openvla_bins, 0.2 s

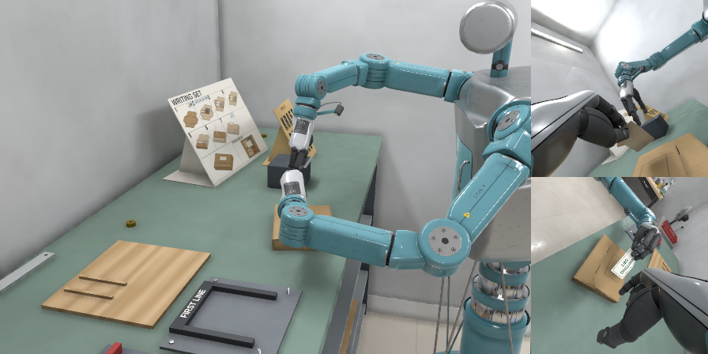R 91 -23 1392, -6 83 56, -32 51 -79, 49, tips 15 3 124, 15 91 126, 6 44 74. L 71 38 1243, 5 22 97, 15 96 -23, 0, tips 15 -43 124, 21 -53 124, 4 -54 125. Base. Camera 583, -1 -94 -35

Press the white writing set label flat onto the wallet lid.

128 128 128 128 128 128 130 128 128 128 128 128 128 128 128 128 128 128 129 128 128 128 0 128 128 128 128 128 128 128 128 128 128 128 128
